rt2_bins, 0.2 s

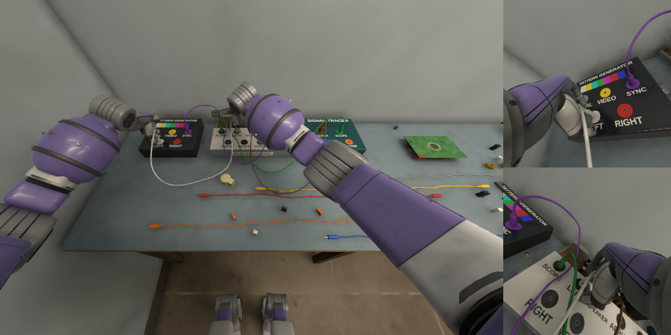R 662 59 875, 5 1 -100, 98 20 5, 10, tips 18 29 107, 18 64 108, 6 45 67, -11 42 59. L 604 358 876, 4 2 -100, -95 -32 -5, 10, tips 17 -29 107, 18 -65 108, 6 -43 74, -10 -40 66. Base. Head 0 55. Camera 150 0 1325, 57 0 -82, 0 -100 0

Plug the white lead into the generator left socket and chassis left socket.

0 128 128 128 128 128 128 228 128 128 128 128 127 127 128 127 131 129 127 131 128 128 128 128 128 128 230 128 128 128 128 128 128 128 128 128 128 128 128 128 128 128 128 128
